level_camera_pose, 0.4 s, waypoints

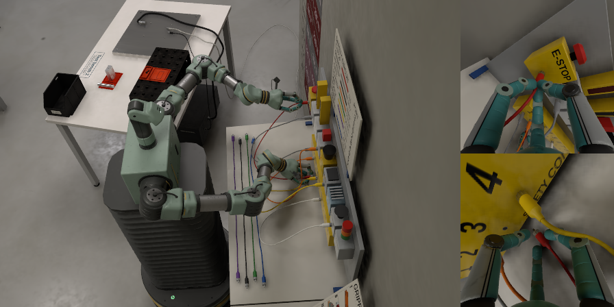R 164 1726 1210, 74 67 9, -66 74 -8, 28, tips 0 -22 147, 19 11 147, -19 11 147. L 151 1519 1467, 94 33 2, 33 -94 1, 2, tips 0 8 144, 8 -4 145, -8 -4 145. Base. Camera 2553, -8 78 62, 99 11 0
R541932552574567509434574492028t500500500i500500500m500500500 L538880617594533502533406501002t500500500i500500500m500500500 B500500500

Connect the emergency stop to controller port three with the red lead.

R542933553574567509434574492028 L538880617594533502533406501000t500490495i484508490m516508490
